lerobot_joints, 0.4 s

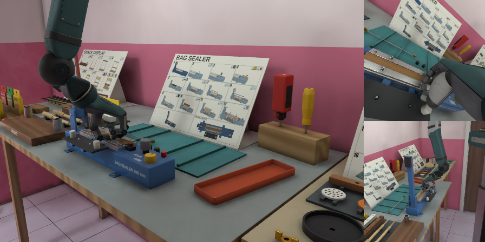R joints 56 83 114 -56 11, 299 -317 869, 12 3 -99, 42 -91 2, 0, tips 18 37 106, 19 56 108, 6 45 71. Torso joints 936. Base. Camera -499 -459 1138, 96 -5 -26, -6 -100 -1
{"j1.pos": 56.0, "j2.pos": 83.4, "j3.pos": 113.6, "j4.pos": -56.0, "j5.pos": 11.3, "grip.pos": 0, "thumb_x.pos": 17.5, "thumb_y.pos": 36.9, "thumb_z.pos": 105.8, "index_x.pos": 19.0, "index_y.pos": 55.8, "index_z.pos": 108.2, "middle_x.pos": 6.2, "middle_y.pos": 44.7, "middle_z.pos": 70.8, "t1.pos": 935.8, "forward.pos": 0.0, "left.pos": 0.0, "turn_left.pos": 0.0}

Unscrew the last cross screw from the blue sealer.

{"j1.pos": 56.0, "j2.pos": 83.6, "j3.pos": 113.4, "j4.pos": -55.9, "j5.pos": 11.2, "grip.pos": 0, "thumb_x.pos": 15.6, "thumb_y.pos": 46.1, "thumb_z.pos": 102.7, "index_x.pos": 21.9, "index_y.pos": 46.8, "index_z.pos": 104.4, "middle_x.pos": 6.1, "middle_y.pos": 44.8, "middle_z.pos": 70.9, "t1.pos": 935.8, "forward.pos": 0.0, "left.pos": 0.0, "turn_left.pos": 0.0}
